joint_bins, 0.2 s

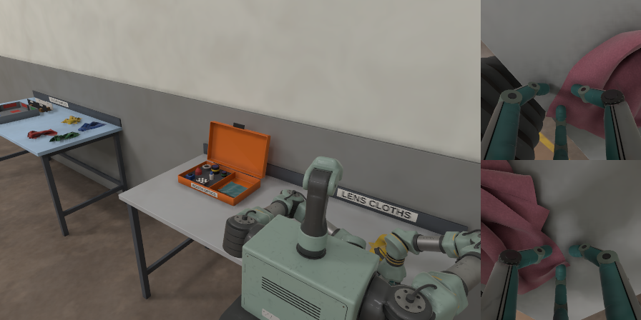R joints 96 27 -122 104 -113 70 -53, 475 -135 13, 3 0 -100, 35 -94 1, 30, tips 0 -24 144, 20 11 144, -19 11 144. L joints 77 10 -100 117 -139 104 74, 336 -14 14, -1 2 -100, 100 -3 -1, 39, tips 0 27 145, 25 -14 146, -23 -13 145. Torso joints 369. Base. Camera -547 -220 966, 72 54 -43, 60 -80 1

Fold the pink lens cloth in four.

128 128 128 128 128 128 128 84 128 123 128 133 131 129 123 131 129 128 128 128 128 128 128 128 86 128 130 129 128 128 128 127 128 128 128 128 128 128
